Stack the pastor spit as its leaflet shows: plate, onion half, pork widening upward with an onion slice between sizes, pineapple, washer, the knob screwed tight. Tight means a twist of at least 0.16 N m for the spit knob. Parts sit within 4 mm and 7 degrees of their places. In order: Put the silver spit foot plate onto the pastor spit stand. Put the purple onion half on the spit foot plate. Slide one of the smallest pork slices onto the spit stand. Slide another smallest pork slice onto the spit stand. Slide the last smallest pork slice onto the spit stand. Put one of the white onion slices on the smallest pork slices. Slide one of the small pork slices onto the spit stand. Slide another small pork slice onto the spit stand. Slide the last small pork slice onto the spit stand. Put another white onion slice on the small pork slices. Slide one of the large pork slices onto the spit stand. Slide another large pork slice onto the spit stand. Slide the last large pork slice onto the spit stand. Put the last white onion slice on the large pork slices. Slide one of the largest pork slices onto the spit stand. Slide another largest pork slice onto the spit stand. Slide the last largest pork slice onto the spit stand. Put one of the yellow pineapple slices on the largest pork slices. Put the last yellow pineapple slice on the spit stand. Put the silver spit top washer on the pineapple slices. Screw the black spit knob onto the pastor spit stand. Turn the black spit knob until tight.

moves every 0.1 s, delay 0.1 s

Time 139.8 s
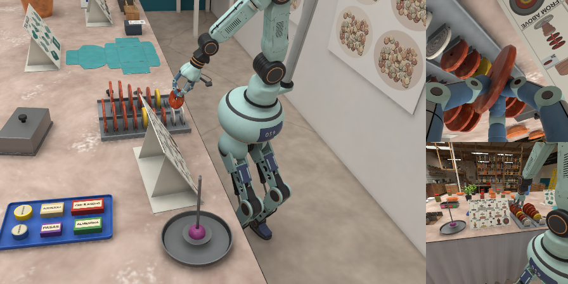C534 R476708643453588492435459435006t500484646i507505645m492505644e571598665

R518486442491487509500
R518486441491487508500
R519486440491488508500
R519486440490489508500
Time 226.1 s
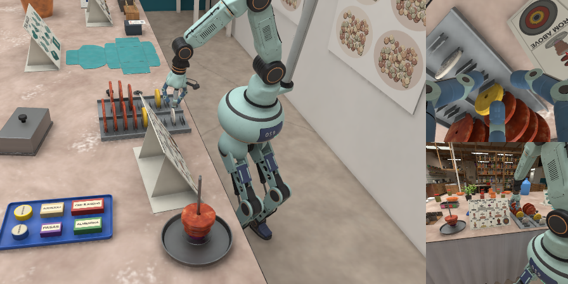C534 R467717645488599507418494443033t500476647i521512647m479512646e547604657

R451508532501510493500
R448513525500510495500
R447517516498510497500
R447518510497511499500
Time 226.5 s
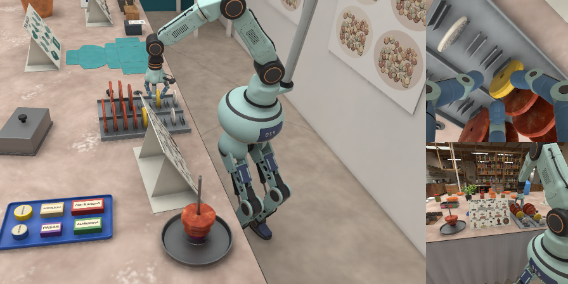C534 R443722658501600507409503458033t500476647i521512647m479512646e519618662

R452517506496510500500
R458516502496509501500
R468512500496507502500
R478508500497505502500
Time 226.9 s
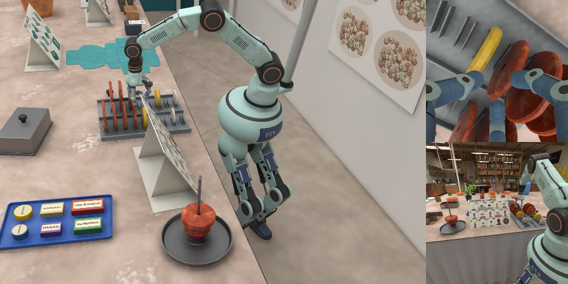C534 R427728660502600502405502469033t500476647i521512647m479512646e506629664

R490503500
hold
R500500499500501501500
hold
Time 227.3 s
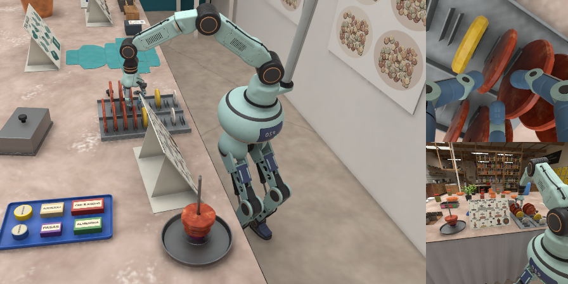C534 R423729660500600500404500473033t500476647i521512647m479512646e502633666

hold
R499512500
R499523500
R499524500
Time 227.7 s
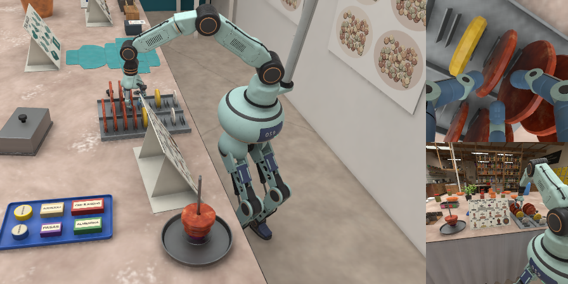C534 R423733660500600500404500473033t500476647i521512647m479512646e502634665

R499519500500500501500
R500512500
hold
R500500500
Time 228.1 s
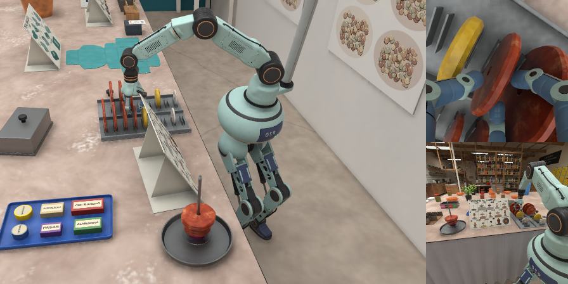C534 R422740660500600500404500473033t500476647i521512647m479512646e499637665

hold
Rt500505500i495497500m504497500
hold
Rt500506500i495497500m504497500
Rt500505500i495497500m504498500
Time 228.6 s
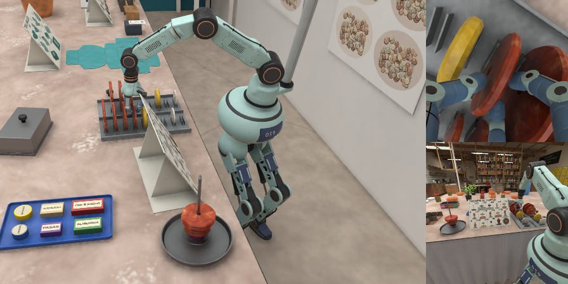C534 R422740660500600500404500473025t500480647i517510647m482510647e500637665

Rt500505500i495497500m504498500
Rt500505500i495497500m504498500
Rt500500499i499500500m505497500
Rt500500499i500500499m505497500
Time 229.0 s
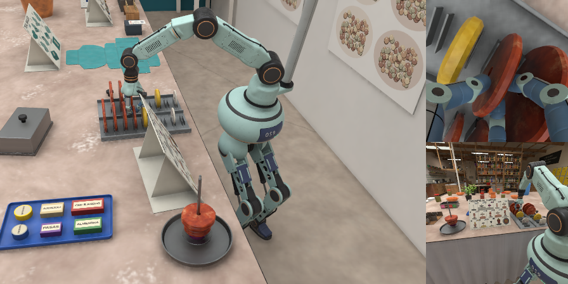C534 R422740660500600500404500473016t500484647i513508648m486508647e500637665

Rm505496499
Rt500502499i497498499m502498499
Rt500506498i493495497m505497497
Rt500509496i489493495m508494495
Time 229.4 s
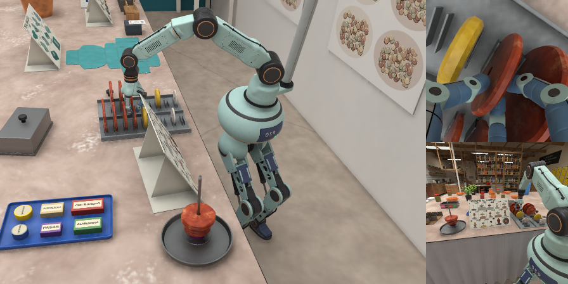C534 R422740660500600500404500473012t500483647i511507646m490507647e500637665

R500498500t500510496i490493495m509493494
R501488500i493494496
R502475500t500510496i496495497
R502461500m505494496
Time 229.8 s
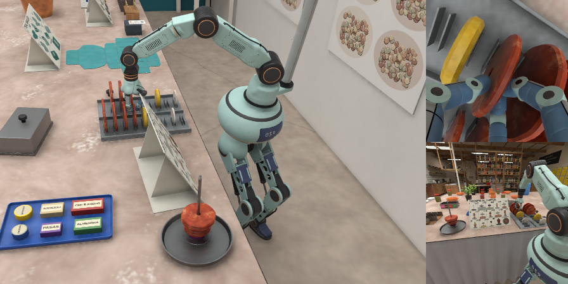C534 R423736660500600500404500473006t500485646i507506645m493506645e500636665

R502449499i496494497
R510444496502497499500
R521444493503493499500m504493497
R534450489504491501500t500509496i493495496m507494496
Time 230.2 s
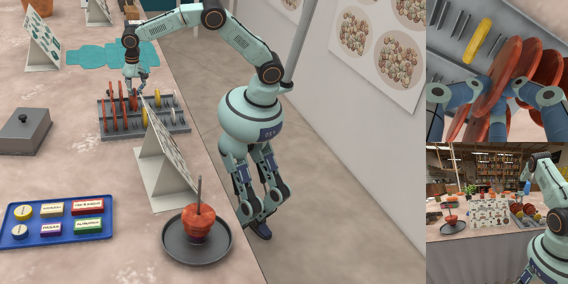C534 R426714659500600502405500470006t500485647i507505645m493505645e507627665

R545457485505490504500
R550464479503489507500
R551469473501490509500
R548474467499491511500
